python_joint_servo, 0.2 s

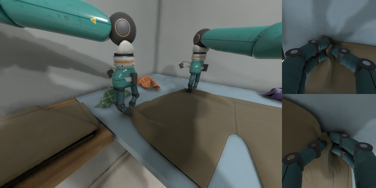R joints 82 34 -26 46 47 -98 54, 657 -268 -20, 0 -1 -100, 77 -64 1, 4, tips 0 -12 146, 12 8 148, -12 10 147. L joints 98 42 -81 97 -97 79 37, 476 45 -21, 0 -1 -100, 77 -64 1, 2, tips 0 12 147, 12 -7 147, -12 -7 147. Torso joints 423. Base. Head 0 25. Camera 193 0 169, 91 0 -42, 0 -100 0
right.servo_j([1.423, 0.590, -0.458, 0.797, 0.812, -1.704, 0.948])
right.gripper.move(0.004)
right.move_thumb(0.000, -0.012, 0.146)
right.move_index(0.012, 0.008, 0.148)
right.move_middle(-0.012, 0.010, 0.147)
left.servo_j([1.708, 0.730, -1.406, 1.691, -1.695, 1.383, 0.649])
left.gripper.move(0.002)
left.move_thumb(0.000, 0.012, 0.147)
left.move_index(0.012, -0.007, 0.147)
left.move_middle(-0.012, -0.007, 0.147)
torso.move(0.423)
base.move(0.000, 0.000, 0.000)
head.move(-0.001, 0.437)

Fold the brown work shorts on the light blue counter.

right.servo_j([1.423, 0.588, -0.458, 0.789, 0.813, -1.700, 0.945])
right.gripper.move(0.000)
right.move_thumb(0.000, 0.006, 0.137)
right.move_index(0.012, -0.006, 0.141)
right.move_middle(-0.012, -0.005, 0.141)
left.servo_j([1.705, 0.727, -1.409, 1.686, -1.698, 1.380, 0.647])
left.gripper.move(0.000)
left.move_thumb(0.000, -0.006, 0.138)
left.move_index(0.012, 0.008, 0.140)
left.move_middle(-0.012, 0.006, 0.140)
head.move(0.001, 0.437)
